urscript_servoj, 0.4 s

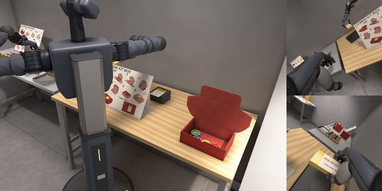R joints 79 75 -88 88 121 -46 -41, 553 -382 1023, 4 17 -98, 77 62 14, 50, tips 16 14 125, 21 79 125, 4 78 125, -13 78 121, -27 77 109. L joints 61 75 -38 129 98 -71 3, 419 223 1177, 6 -7 -100, -64 76 -10, 66, tips 15 -6 124, 21 -87 125, 4 -87 125, -12 -88 122, -28 -90 109. Torso joints 770. Base. Camera -1104 198 1696, 78 -38 -50, -43 -90 2
servoj([1.3713, 1.3136, -1.5416, 1.5282, 2.1152, -0.7954, -0.7214]) # right
rq_move(123) # right
set_thumb([0.016, 0.014, 0.125]) # right
set_index([0.021, 0.079, 0.125]) # right
set_middle([0.004, 0.078, 0.125]) # right
set_ring([-0.013, 0.078, 0.121]) # right
set_little([-0.027, 0.077, 0.109]) # right
servoj([1.0600, 1.3056, -0.6587, 2.2528, 1.7034, -1.2328, 0.0457]) # left
rq_move(79) # left
set_thumb([0.015, -0.006, 0.124]) # left
set_index([0.021, -0.087, 0.125]) # left
set_middle([0.004, -0.087, 0.125]) # left
set_ring([-0.012, -0.088, 0.122]) # left
set_little([-0.028, -0.090, 0.109]) # left
set_torso([0.770])
set_base([0.000, 0.000, 0.0000])

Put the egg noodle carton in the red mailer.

servoj([1.4416, 1.5967, -1.4915, 1.8255, 1.9429, -0.8514, -0.4412]) # right
rq_move(161) # right
set_thumb([0.015, 0.037, 0.121]) # right
set_index([0.020, 0.067, 0.123]) # right
set_middle([0.004, 0.071, 0.123]) # right
set_ring([-0.012, 0.075, 0.121]) # right
servoj([1.0589, 1.3075, -0.6583, 2.2534, 1.7040, -1.2313, 0.0446]) # left
rq_move(80) # left
set_thumb([0.015, -0.007, 0.124]) # left
set_middle([0.004, -0.088, 0.125]) # left
set_base([0.000, 0.000, -0.0001])
